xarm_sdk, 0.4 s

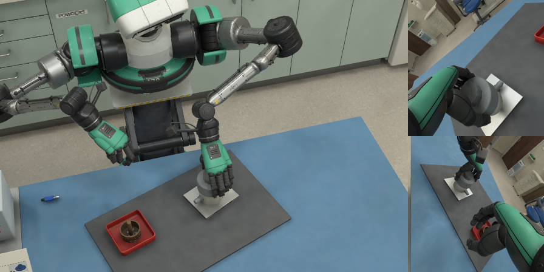R 449 -157 1029, 1 0 -100, 64 77 1, 28, tips 15 25 125, 24 68 126, 6 68 125, -10 40 66, -21 39 60. L 537 89 942, -1 0 -100, -99 -10 1, 75, tips 16 -1 124, 21 -91 125, 4 -90 125, -12 -85 122, -28 -87 109. Base. Camera 1546 -167 2294, -65 15 -74, 24 97 -1
right.set_servo_cartesian([448.9, -156.9, 1028.9, 179.7, 0.2, 140.3])
right.set_gripper_position(248)
right.move_thumb(14.8, 25.1, 124.5)
right.move_index(24.0, 68.2, 125.5)
right.move_middle(6.3, 68.0, 125.3)
right.move_ring(-9.9, 40.4, 65.8)
right.move_little(-21.3, 38.7, 59.5)
left.set_servo_cartesian([537.0, 89.5, 941.8, 179.6, -0.1, -84.2])
left.set_gripper_position(662)
left.move_thumb(16.4, -0.7, 124.2)
left.move_index(20.9, -90.7, 125.1)
left.move_middle(3.6, -90.2, 125.4)
left.move_ring(-12.3, -84.9, 121.9)
left.move_little(-27.7, -86.6, 109.1)
base.move(0.0, 0.0, 0.0)

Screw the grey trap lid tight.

right.set_servo_cartesian([449.2, -156.7, 1028.9, 179.7, 0.3, 140.3])
right.set_gripper_position(247)
right.move_thumb(15.0, 24.7, 124.5)
right.move_index(24.0, 68.2, 125.6)
right.move_middle(6.3, 68.0, 125.4)
right.move_ring(-9.9, 40.2, 65.0)
right.move_little(-20.7, 38.7, 59.1)
left.set_servo_cartesian([537.2, 89.7, 941.4, 180.2, -0.1, -128.3])
left.set_gripper_position(529)
left.move_thumb(14.3, -25.4, 123.2)
left.move_index(20.4, -76.2, 125.0)
left.move_middle(4.0, -82.8, 125.1)
left.move_ring(-12.3, -84.7, 121.9)
